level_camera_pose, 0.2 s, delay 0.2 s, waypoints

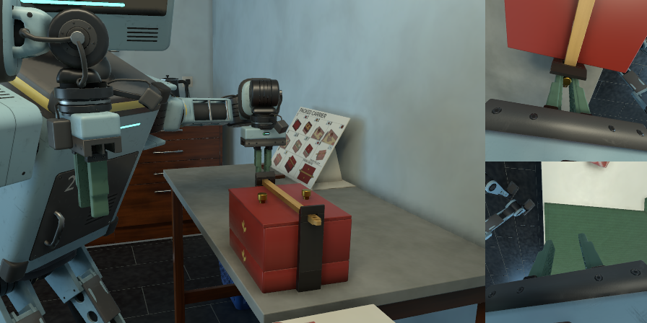R -197 188 582, 1 100 0, 59 -1 -81, 41. L 55 296 1184, 0 100 -1, -96 0 -28, 12. Base. Camera 479, 0 22 98, 100 -1 0
R451547395501600500559499419041 L514574546500600499404500472012 B500500500

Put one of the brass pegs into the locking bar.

R451547396501600500559499420041 L514576546499600501404500472000 B500499500
